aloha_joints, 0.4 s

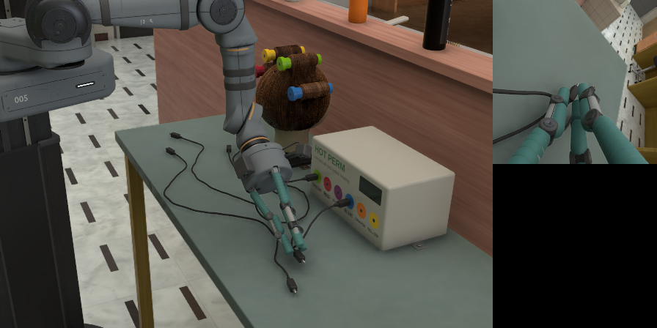R joints -15 -53 82 94 107 -67 103, 576 279 45, 80 -26 -54, 52 -17 84, 16. Torso joints 813. Base. Camera 1252 -440 659, -68 60 -42, 66 75 0
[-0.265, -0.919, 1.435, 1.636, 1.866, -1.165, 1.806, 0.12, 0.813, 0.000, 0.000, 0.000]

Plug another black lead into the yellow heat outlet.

[-0.045, -1.144, 1.339, 1.874, 1.500, -1.202, 1.983, 0.00, 0.813, 0.000, 0.000, 0.000]
